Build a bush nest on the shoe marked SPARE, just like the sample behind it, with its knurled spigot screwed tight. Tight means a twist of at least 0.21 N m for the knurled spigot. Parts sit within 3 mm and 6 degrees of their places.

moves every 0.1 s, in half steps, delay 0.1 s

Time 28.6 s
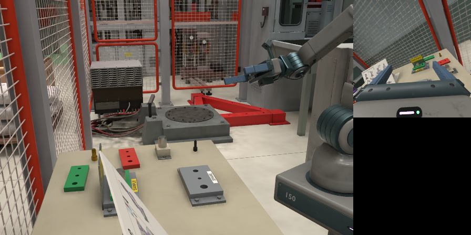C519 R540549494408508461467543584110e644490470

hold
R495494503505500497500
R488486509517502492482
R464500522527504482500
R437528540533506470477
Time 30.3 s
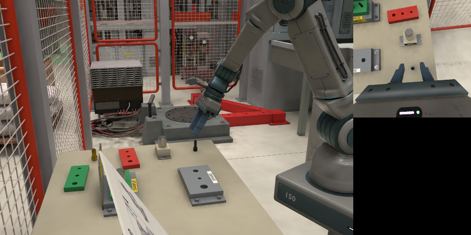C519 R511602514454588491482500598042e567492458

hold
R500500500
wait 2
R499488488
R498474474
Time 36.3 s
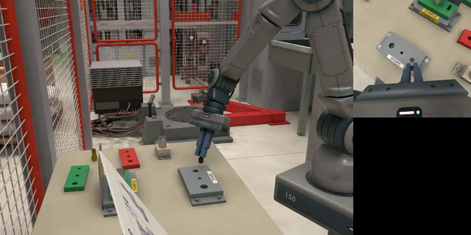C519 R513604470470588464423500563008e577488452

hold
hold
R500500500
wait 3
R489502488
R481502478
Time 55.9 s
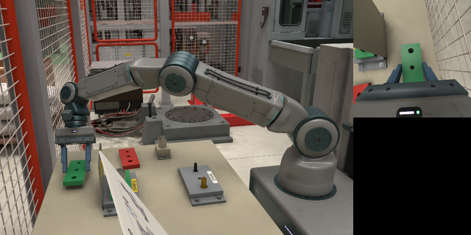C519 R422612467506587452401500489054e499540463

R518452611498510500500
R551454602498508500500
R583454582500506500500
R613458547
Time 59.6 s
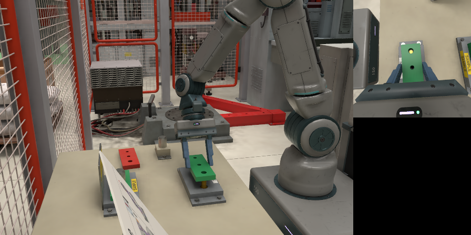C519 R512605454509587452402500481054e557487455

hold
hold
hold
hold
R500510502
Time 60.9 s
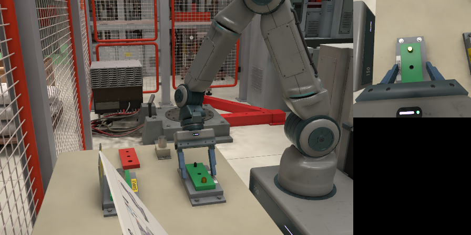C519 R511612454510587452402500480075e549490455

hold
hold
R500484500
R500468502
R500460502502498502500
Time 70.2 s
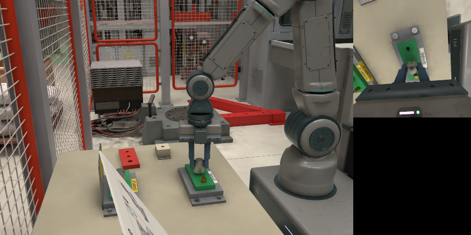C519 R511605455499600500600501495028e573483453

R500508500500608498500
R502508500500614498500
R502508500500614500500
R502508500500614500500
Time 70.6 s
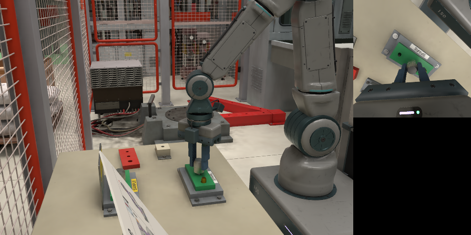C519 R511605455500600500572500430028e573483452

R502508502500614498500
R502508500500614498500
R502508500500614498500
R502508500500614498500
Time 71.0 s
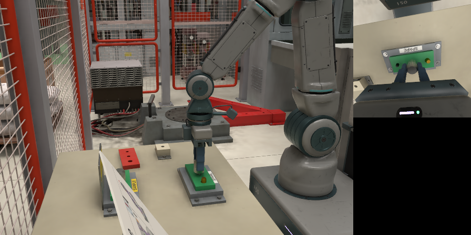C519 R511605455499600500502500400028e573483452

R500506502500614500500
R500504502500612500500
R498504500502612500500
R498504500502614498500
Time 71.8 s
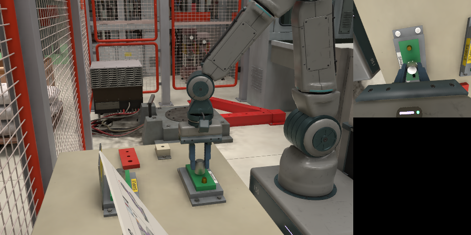C519 R512605455500600500400500498028e573483452

R496502501500614500500
R496502501500614500500
R496502501500610500500
R496502501500598500500
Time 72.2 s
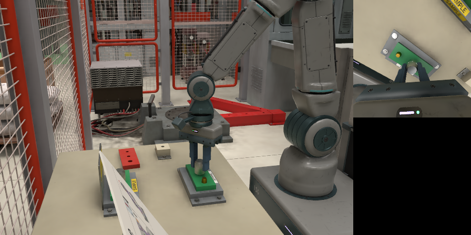C519 R512605455500600500428500569028e573483452

R494504501500580500513
R494504501500548500500
hold
hold
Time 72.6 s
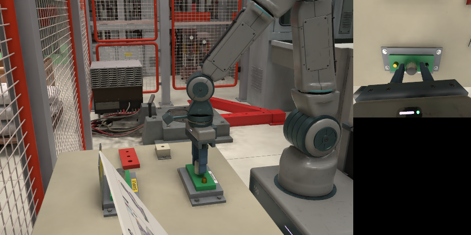C519 R511606455500600500474500597041e572483452

hold
hold
R500500500500464500500
R500500500500426500500
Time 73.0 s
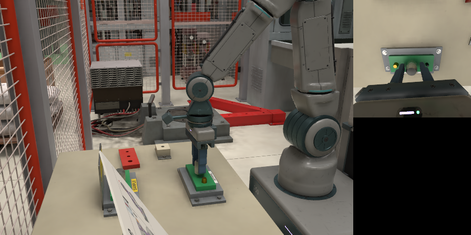C519 R511606455500600500474500597041e572483452

R500500500500398500500
R500500500500390500500
R500500500500384500500
R500500500500382500500
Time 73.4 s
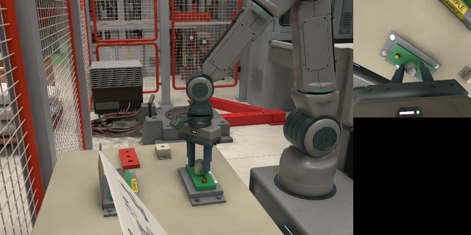C519 R511606455500600500418500557041e572483452

R500500500498382500500
R500500502498382500500
R500500500500382500500
R500500500500382500500
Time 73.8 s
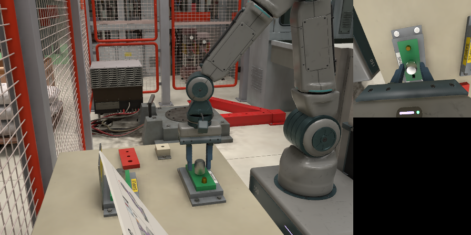C519 R511606455500600500402500479041e572483452

R500500500500382500500
R500500500500382500500
R500500500500382500500
R500500500498382500500
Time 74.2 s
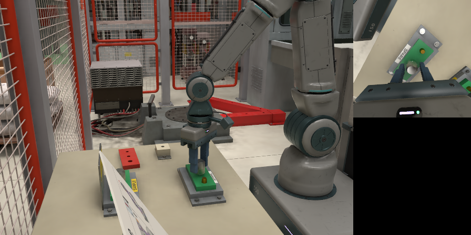C519 R511606455500600500449500414041e572483452

R500500502498382500500
R500500500500382500500
R500500500500382500500
R500500500500384500500
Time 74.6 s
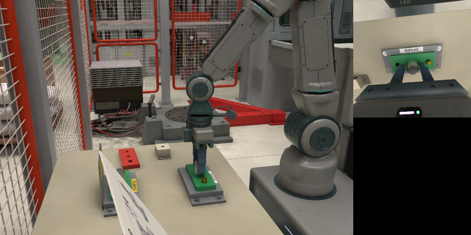C519 R511606455500600500528500404041e572483452

R500500500500384500500
R500500500500382500500
R500500500498382500500
R500500500498382500500
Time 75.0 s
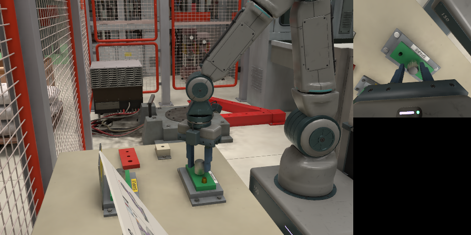C519 R511606455500600500589500454041e572483452

R500500500498382500500
R500500500500382502500
R500500500500382502500
R500498500500384500500
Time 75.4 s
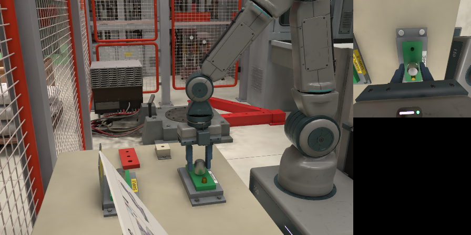C519 R511606455500600500594500533041e572483453

R500500500500398500500
R500500500498418500500
R502500500498452500500
hold
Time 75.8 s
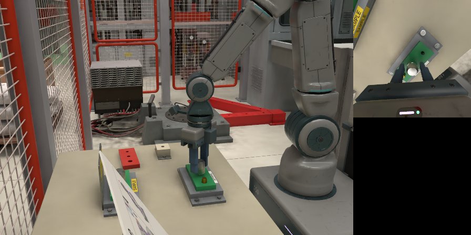C519 R511606455500600500554500584041e572483453

hold
R500500500500500500460
hold
hold
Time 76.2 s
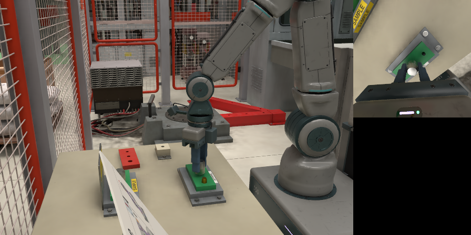C519 R511606455500600500551500586028e572483453

hold
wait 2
R500500500500536500500
R500500500502574500500
R498500500502602500500
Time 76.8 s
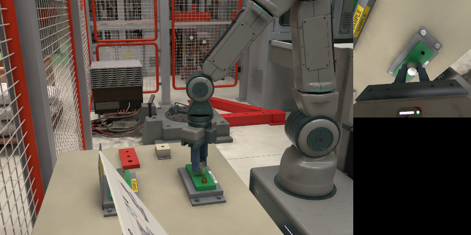C519 R511606455500600500564500577028e572483453

R498500500502612500500
R498500500502618500500
R498500500502620498500
R498500500502620498500
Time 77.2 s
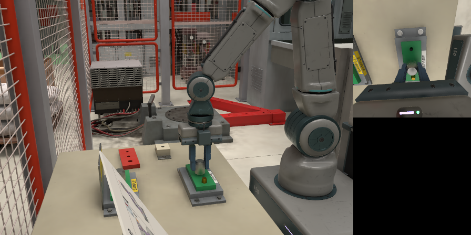C519 R511606455499600500599501511028e572483453

R498500500502618498500
R496500501500618498500
R496500501500618498500
R496500501500620498500
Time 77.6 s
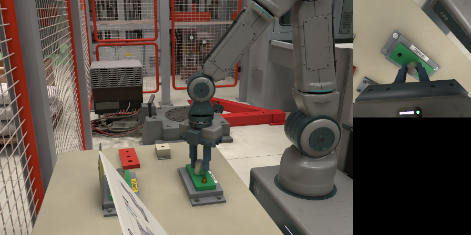C519 R512606455500600500576500434028e572483453

R496500501500620500500
R494498501500620500500
R494498501500618500500
R494498501500618500500
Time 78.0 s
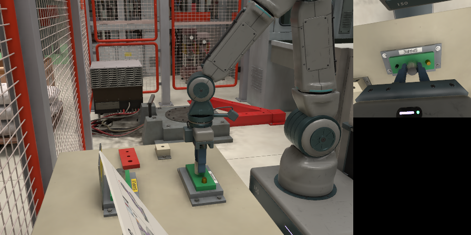C519 R512606455500600500503500400028e572483452

R495498503502620500500
R495498503502620500500
R495498503502620500500
R495498503502620500500
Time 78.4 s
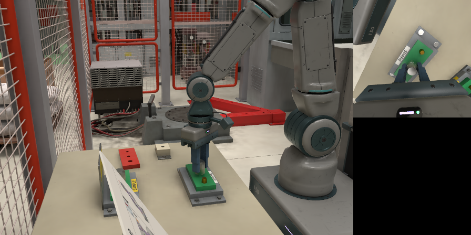C519 R512606454500600499429500430028e572483452

R495498505502620500500
R495498505504618499500
R497498505503618497500
R497498505502620498500
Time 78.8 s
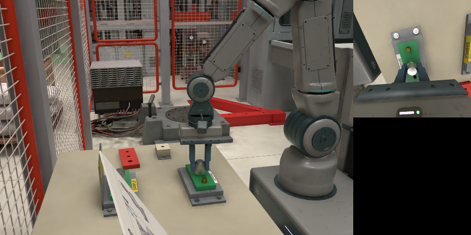C519 R512606454500600500400500504028e572483452

R497498505502620498500
R497498505502618498500
R499498504502616498500
R499498504502604498500
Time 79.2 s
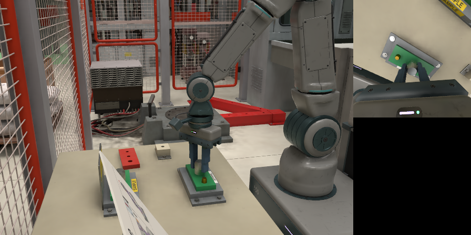C519 R511606454500600500435500576028e572483452

R499498504500584500513
R499498504500550500500
R500498502
hold
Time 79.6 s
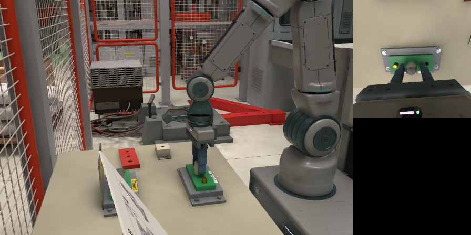C519 R511606455499600500479500598041e572483452

hold
hold
R500500500500464500500
R500500500500426500500
R500500500500398500500
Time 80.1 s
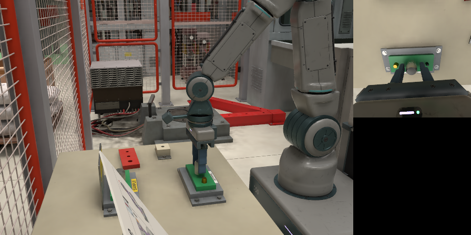C519 R511606455500600500471500596041e572483452

R500500500500390500500
R500500500500384500500
R500500500498384500500
R500500500498382500500
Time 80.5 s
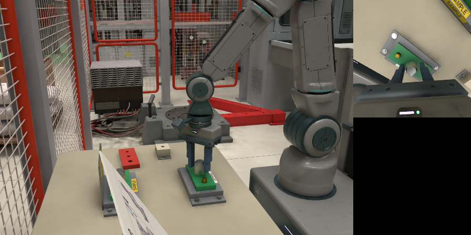C519 R511606455500600500414500551041e572483452

R500500500500382500500
R500500500500382500500
R500500500500384500500
R500500500498384500500
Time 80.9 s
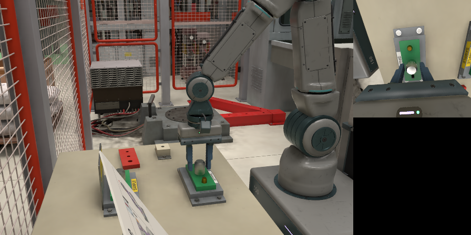C519 R511606455500600500404500473041e572483452

R500500500498382500500
R500500502500382500500
R500500500500382500500
R500500500500382500500
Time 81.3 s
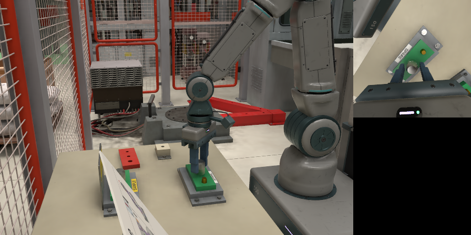C519 R511606455500600500454500411041e572483452

R500500500498382500500
R500500500498384500500
R500500500500384500500
R500498500500382500500
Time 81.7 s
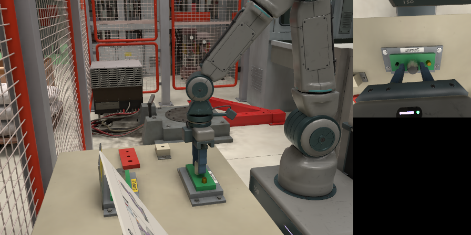C519 R511606455500600500533500406041e572483452

R500498500500382500500
R500500500498384500500
R500500500498384502500
R500500500498382502500
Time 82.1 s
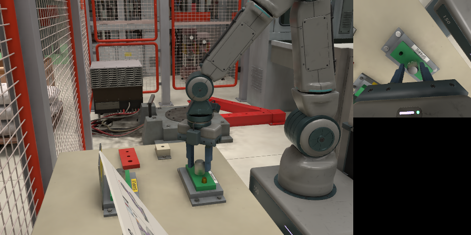C519 R511606455500600500591500459041e572483453

R500500502500382500500
R500500500500382500500
R498500500500386500500
R500500500498398500500
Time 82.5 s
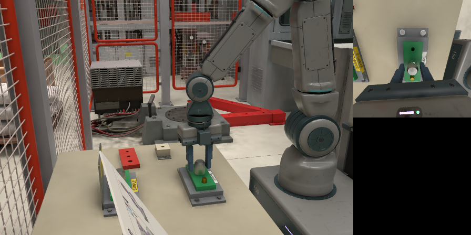C519 R511606455500600500592500538041e572483453

R500500500500418500500
R500500500500452500500
hold
hold
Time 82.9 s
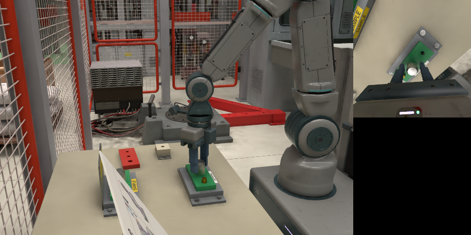C519 R511606455500600500557499582041e572483453

R500500500500500500460
hold
hold
hold
hold
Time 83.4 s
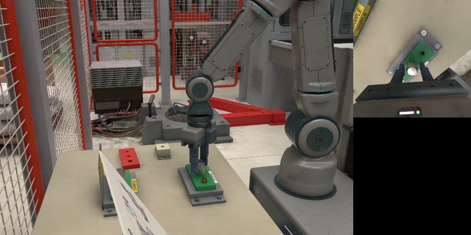C519 R511606455500600500556499583033e572483453

hold
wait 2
R500500500500536500500
R500500500500574500500
R500500500500600500500
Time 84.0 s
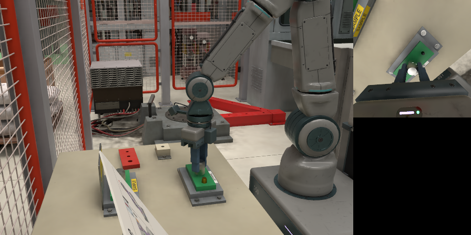C519 R511606455500600500562500579028e572483453

R500500500500610500500
R500500500500616500500
R498500498502618500500
R498500498502616500500
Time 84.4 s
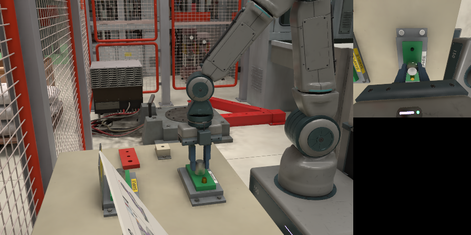C519 R511606455500600500599500516028e572483453

R498500498502616500500
R496500499500618500500
R496500499500618500500
R496500499500616500500
